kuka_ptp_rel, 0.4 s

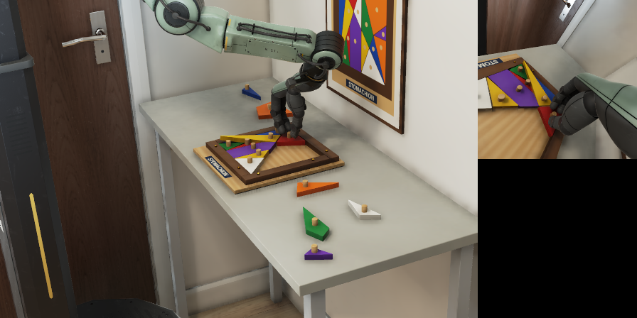R joints 33 29 49 30 -103 -129, 515 -179 49, 0 2 -100, -10 99 2, 16, tips 19 37 148, 31 71 150, 9 73 150, -14 50 71. Torso joints 802. Base. Camera -394 -1739 834, 40 81 -43, 88 -47 -6

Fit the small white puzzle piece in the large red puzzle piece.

PTP_REL {A1 3.95, A2 -1.22, A3 5.33, A4 2.08, A5 -1.50, A6 5.93}
GRIP(22.5)
SET_thumb({thumb_x 0.0, thumb_y 1.3, thumb_z 0.3})
SET_middle({middle_x 0.0, middle_y -0.9, middle_z 0.7})
SET_ring({ring_x 0.1, ring_y -1.2, ring_z 4.8})
